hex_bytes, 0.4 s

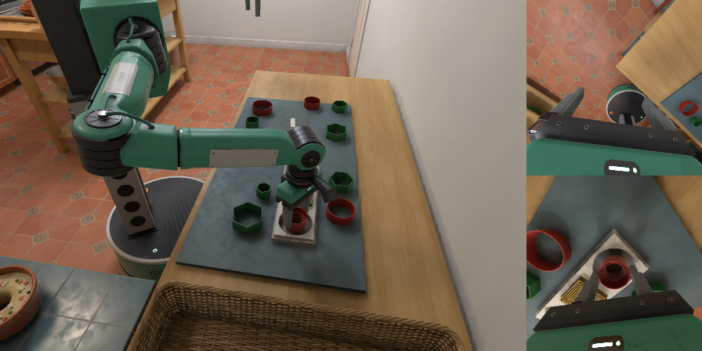R 82 588 519, -1 100 0, -70 -1 -71, 57. L -48 367 1556, 0 100 0, 39 0 -92, 110. Base. Camera 1448, 0 66 75, 100 0 0

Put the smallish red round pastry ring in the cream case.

8017FE87C800800800891800800800800800800000800800800
